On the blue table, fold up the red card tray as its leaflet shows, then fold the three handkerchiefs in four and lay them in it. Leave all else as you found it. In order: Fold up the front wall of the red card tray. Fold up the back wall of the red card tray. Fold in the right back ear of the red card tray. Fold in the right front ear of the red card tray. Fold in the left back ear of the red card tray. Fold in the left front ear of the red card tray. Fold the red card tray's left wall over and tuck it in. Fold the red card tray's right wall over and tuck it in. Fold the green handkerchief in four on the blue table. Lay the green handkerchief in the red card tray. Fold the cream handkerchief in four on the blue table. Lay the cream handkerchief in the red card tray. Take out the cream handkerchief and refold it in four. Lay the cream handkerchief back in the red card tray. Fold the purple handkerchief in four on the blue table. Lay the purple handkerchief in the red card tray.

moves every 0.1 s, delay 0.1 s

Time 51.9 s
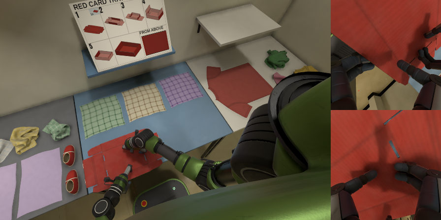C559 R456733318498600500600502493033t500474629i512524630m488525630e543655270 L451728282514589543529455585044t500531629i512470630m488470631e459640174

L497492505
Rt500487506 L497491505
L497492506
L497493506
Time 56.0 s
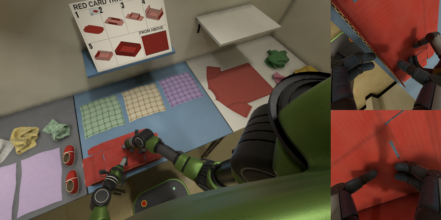C559 R455733318497600500600503493034t500474629i512525630m488525630e543655270 L445722287508594534523465591044t500531629i512471631m488470631e456641177

L489505493493494501500
Ri500501502 L487506494493494501500
L486506495493494501500
L485506495492494501500
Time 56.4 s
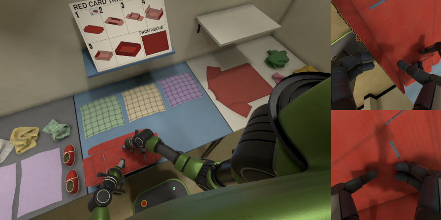C559 R455733318497600500600503493034t500474629i512525631m488525631e543655270 L441724284505596527516472595045t500531629i512470631m488470631e457641177

Rt500485506 L485506496492494501500
L485506496492494502500
L487506496493494501500
L488505496494495501500
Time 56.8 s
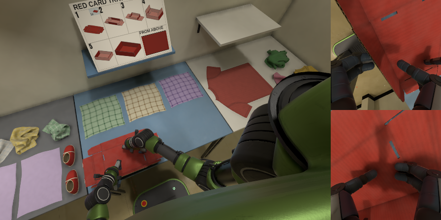C559 R455733318497600500600503493034t500474629i512525631m488525631e543655270 L437725283502598520510480597045t500531629i512470631m488470631e458642179

L490504497495496501500
L492503498
Rm500505502
hold
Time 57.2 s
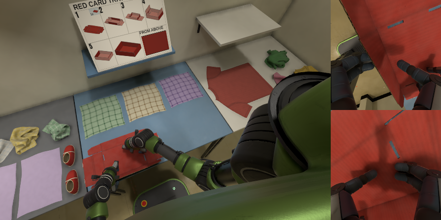C559 R455733318497600500600503493034t500474629i512525631m488525631e543655270 L434727281501599515506485599044t500531629i512470631m488470631e459643180

L499501501499500500500
hold
hold
hold
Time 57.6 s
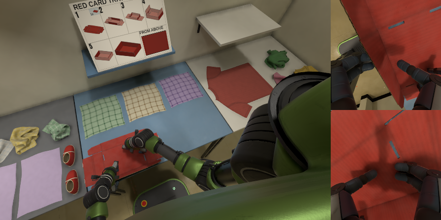C559 R455733318497600500600503493034t500474629i512525631m488525631e543655270 L434727281500599514506486599044t500531629i512470631m488470631e459643180

Rm500504502
hold
L498501502
L497502503
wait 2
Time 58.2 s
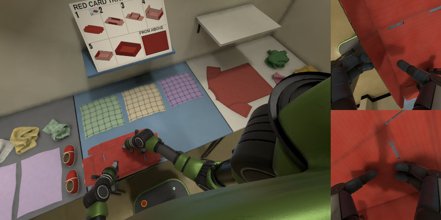C559 R455733318497600500600503493034t500474629i512525631m488525631e543655270 L434727281500599514506486599045t500531629i512470631m488470631e459643181

Ri500501501
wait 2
L499500502
L499498502
L499496506
Rm500503502 L501495510
L502494514504502500500i500502499
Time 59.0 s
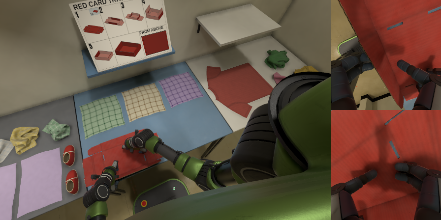C559 R455733318497600500600503493034t500474629i512525631m488525631e543655270 L434726282500599514506486599045t500531629i512469631m488470631e459643181

L502493515507503499500
L501495516506503499500
L501497517i500504498
L499500517i500505498
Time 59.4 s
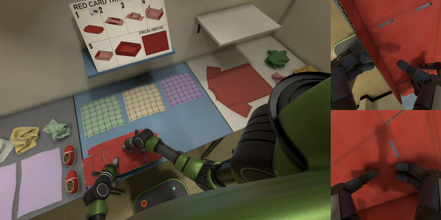C559 R455733318497600500600503493034t500474629i512525631m488525631e543655270 L435724287502598520509480598046t500531629i512467631m488470631e457644182

L496502517i500506498
L494504516i500508498
L493506516i500509498
L494507515i500510498
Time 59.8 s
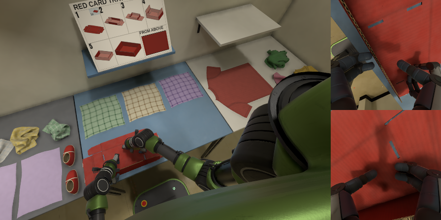C559 R455733318497600500600503493034t500474629i512525631m488525631e543655270 L434724291502598520509480597047t500531629i512465631m488470631e456646186

L494508514i500511498
Rt500485506 L495508512i500512498
L495508511i500512498
R503516498 L496509510
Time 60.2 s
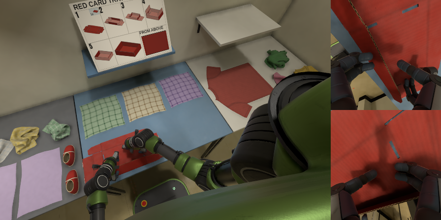C559 R455733318497600501600503493034t500474630i512525631m488525631e542655271 L433726295502598520509480598046t500531629i512467630m488470631e455648189

L497510510i500513499
L498510509
L498509510i500513501
R503517498
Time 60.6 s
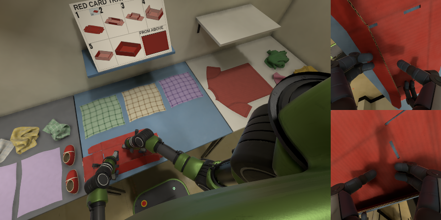C559 R455733319497600501600503493035t500473630i512525631m488525630e542655271 L432728296501598519508481598046t500531629i512467627m488470631e454648192

Rt500487506 L498507509i500513503
R503517497 Li500514504
Rm500504503 L499507508
Rt500488507 Li500514505
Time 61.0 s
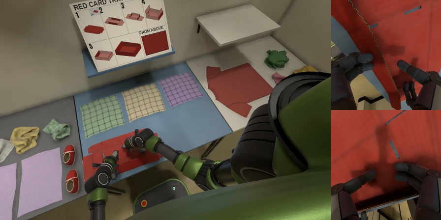C559 R455733320497600501600503493035t500472630i512525630m488525630e542655272 L431728296500598519508481598046t500531629i512468627m488470631e454649192

hold
Rt500489507i500502502 Li500515505
Rt500489506
Ri500502501
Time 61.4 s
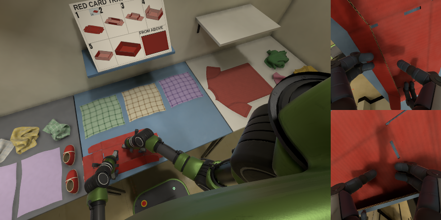C559 R455733320496600501600504493035t500473630i512525631m488525631e542655272 L431728297500598519508481598045t500531629i512469629m488470631e454649192

Li500514504
Rt500489505 Li500514504
hold
Rt500490505
Rm500504502 L500508508
L500504505
L501499501i500514504
L502496498
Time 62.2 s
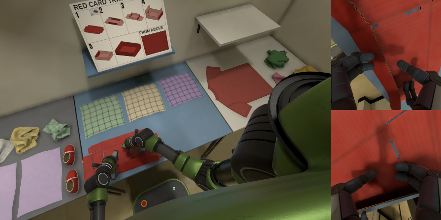C559 R455733320497600501600503493035t500473630i512525631m488526631e542655272 L431727296500598519508481598044t500531629i512470631m488470631e454648192

Rt500490505m500503502 L504495496
Ri500501501 L505495493i500511499
Rt500490505 L506496491i500507498
L506497489i500503497
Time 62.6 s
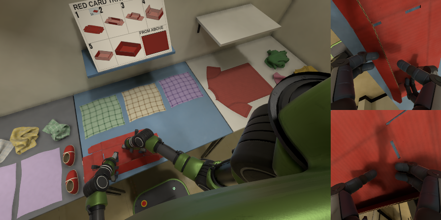C559 R455733318497600500600503493035t500473630i512526631m488526631e543655270 L433724292501598520509480598040t500531629i512479634m488470631e456646186

Ri500500501 L506498488i500499498
Rt500491505 L505500487i500497498
Rm500502502 L505502487i500495499
L505504488i500494499
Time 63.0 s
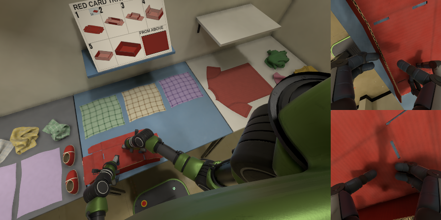C559 R455733318497600500600503493035t500473630i512526631m488526631e543655270 L435724287502598521509479597041t500531629i512477631m488470631e457644182

L504504490i500494499
L504505491i500495500
L503506492
L502506494i500498500
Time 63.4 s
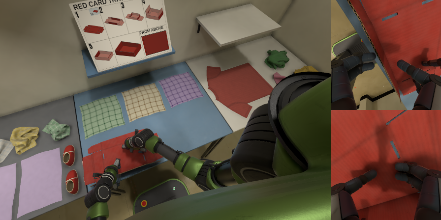C559 R455733318497600501600503493035t500473630i512526631m488526631e543655270 L437725284502598521509479597044t500531629i512472630m488470631e458643179

Rt500492505 L502505496
L501504498
hold
Ri500499501
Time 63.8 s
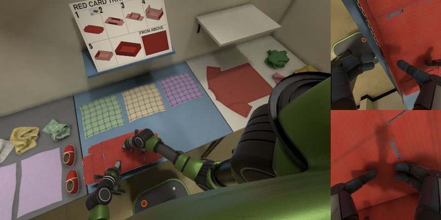C559 R455733318497600501600503493035t500473630i512526631m488526631e543655270 L438726282502598521509479597044t500531629i512470630m488470631e457642178

Rm500501502
hold
R504516497 L499500501t500496500i500504500m500504500
R504514497t500493504 L499496501500502500500t500495500i500505500m500505500
R504510498 L499491501500505500500t500499500i500501500m500501500
R504504498 L499484500499508500500t500496498i500503499m500504498
R504497499 L500479500498511500500t500499500i500500501m500501500
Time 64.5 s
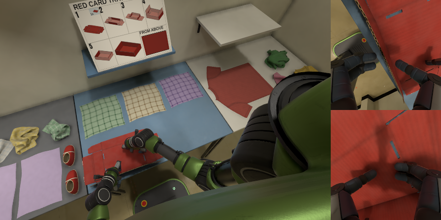C559 R455733318497600500600503493035t500473630i512525631m488525631e543655270 L438725282502598521511479597037t500528629i512474630m488473631e459642178

R504490500 L501476500497514500500t500496499i500503499m500503499
R503483502t500496502i500500499m500500499 L502478500497517501500t500494498i500505499m500505499
R503480507500502498500t500503499m500499498 L502484501497518501500t500500501i500501500m500500501
R505481510500504497500t500506496 L503491502498518501500i500499501m500499501
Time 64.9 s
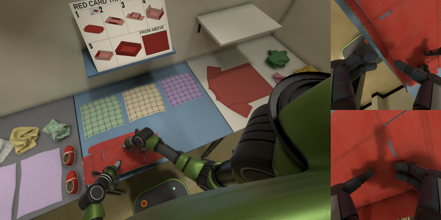C560 R457730318499600500600501493041t500467633i512525631m488526632e544655269 L438717281504598517527482595031t500524628i512476630m488476630e463642178

R506484515499505496500 L503496503498518501500
R507486518499506496500t500504498 L503498503498518501500
R507489521499508496500t500502499 L502498503497519501500
R508490522499508495500 L502498503497519501500
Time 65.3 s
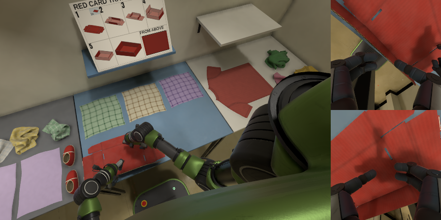C560 R459723323504600499599496487035t500473630i512525631m488525630e542655270 L439715282506599513550486586033t500526629i512475631m488475631e463645184

R508490522499508495500 L502497503497518502500
R508489522499508495500 L503498503498518502500
R508489522499508495500 L503498503498518501500
R509490522500508495500 L503498503498518501500
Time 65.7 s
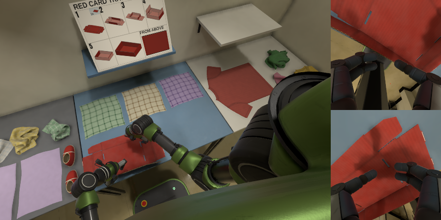C560 R462720331509600496597490477034t500474629i512525631m488525630e539654274 L440714283506599509568489573033t500526629i512475631m488475631e460647189

R508490522500508495500 L504498502499518503500
R508491522499508495500 L504499501501518505500
R506492522499508495500 L504499499502517506500
R505495521498508495500 L504499499503517506500
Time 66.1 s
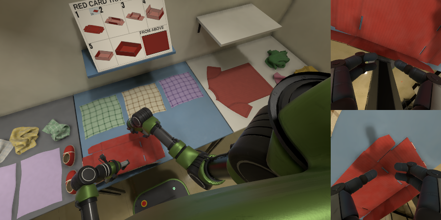C560 R465717338514599495594485469034t500474629i512525631m488525630e536654277 L441713284505600507581492558033t500526629i512475631m488475631e458648191

R503497520498508494500 L505499499503517506500
R502500519497508494500 L504500499503517506500
R500501520497508494500 L504500499503517506500
R500502520497508494500 L504500499503517506500
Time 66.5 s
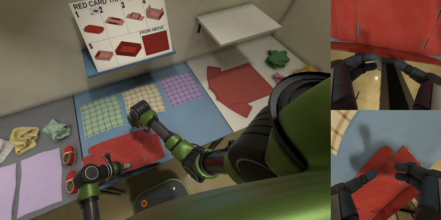C560 R466716346521597489588477460034t500474629i512525631m488525630e529652284 L442713284498599510593498538033t500526629i512475631m488475631e456649191

R499502520497509494500 L504499499503517506500
R499503519497509494500 L504499499503517506500
R499503519497509494500 L505499499503517506500
R499503519497508494500 L504500499503517506500
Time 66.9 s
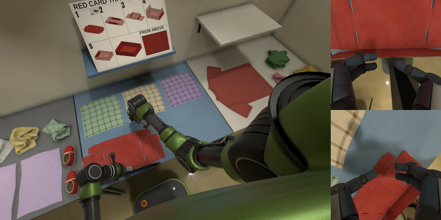C560 R466716353525595483583470453034t500474629i512525631m488525630e525650290 L443713284494599514598503520033t500526629i512475631m488475631e454649190

R499502518497508494500 L504500499503517506500
R500502516497507495500 L504500499503517506500
R500501512498505496500 L504499498503517506500
R500501509499504497500 L504499498504517506500
